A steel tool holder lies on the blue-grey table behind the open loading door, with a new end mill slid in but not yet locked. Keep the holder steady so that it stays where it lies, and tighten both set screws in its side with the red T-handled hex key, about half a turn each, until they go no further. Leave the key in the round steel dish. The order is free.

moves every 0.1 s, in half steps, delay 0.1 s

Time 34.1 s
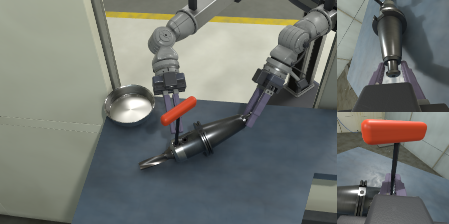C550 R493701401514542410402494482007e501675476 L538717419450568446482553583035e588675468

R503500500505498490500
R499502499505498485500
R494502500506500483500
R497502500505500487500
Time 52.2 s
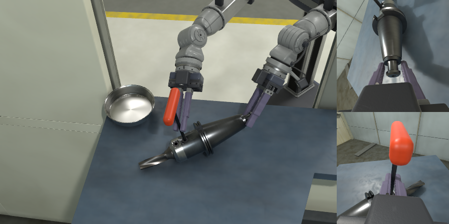C550 R494702402474543413407515535007e524675477 L538717418450568446483553583035e588675468

R497498500501542504500
R499498501503540503500
R499498501503540503500
R499498501504542504500
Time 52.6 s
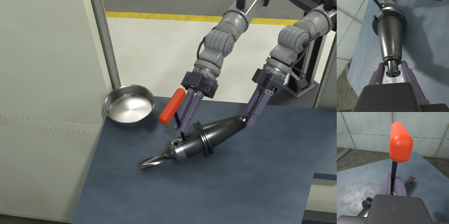C550 R493702403449543425421510560007e537675472 L538717418450568446483553583035e588675468

R499500501504540504500
R497500503504540502500
R496498501501532501510
hold
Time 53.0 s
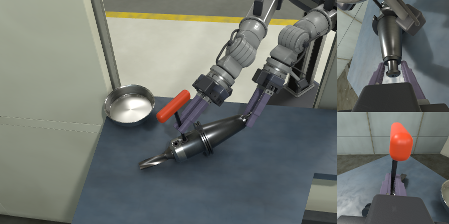C550 R493701403430543442439506579007e546675462 L538717418450568446483553583035e588675468

R497498500500506500500
hold
hold
hold
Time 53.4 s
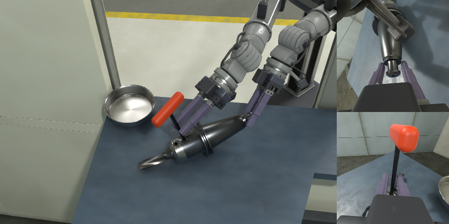C550 R493702403429543444441506580017e547675461 L538717418450568446483553583035e588675468

R501496501499494499500
R501496501497486497500
R501496501497474497500
R500496500496466496500
